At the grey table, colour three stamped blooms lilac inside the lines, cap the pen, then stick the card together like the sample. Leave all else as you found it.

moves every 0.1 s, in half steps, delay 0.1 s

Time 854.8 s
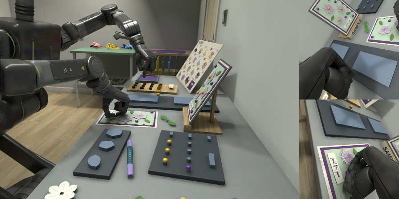C519 R471580433500600500576500565001t517535606i518556608m507545563r489543556l478542551e417524347 L496552491500600499426500568000t521456580i518454624m507456575r490460566l478461560e445485577

R498500499
Rt501505497i501496498
R498498499t500502499i500498499
Rt500499500i500501500
Rt500498500
Rt500497501i500503500
Rt500497500i499504500
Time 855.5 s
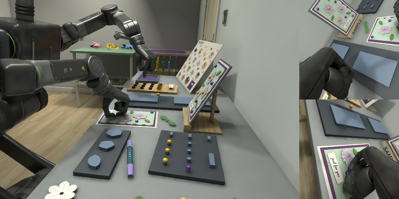C519 R471580433500600500576500565003t517533606i519557608m507545563r489543556l478542551e417524347 L496552491500600499426500568000t521456580i518454624m507456575r490460566l478461560e445485577

R497496501i499504500
R497494501t500500499i499503500
R498490499t500501500i500502500m500500501r500499501l500500501
R499480497m500499505r500498504l500498504
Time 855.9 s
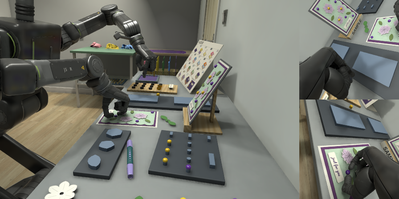C519 R471579433500600500576500565007t517532606i518561608m507545563r490543556l478542551e417523347 L496552491500600499426500568000t521456580i518454624m507456575r490460566l478461560e445485577

R503470495500502500500t500500501i500502500m500498507l500499503
R509462482500506500500i500501500m500498508r500499507l501498505
R520456465498510499500m500500506l501500503
R533456445498514499500m500500505r500499504l501500503
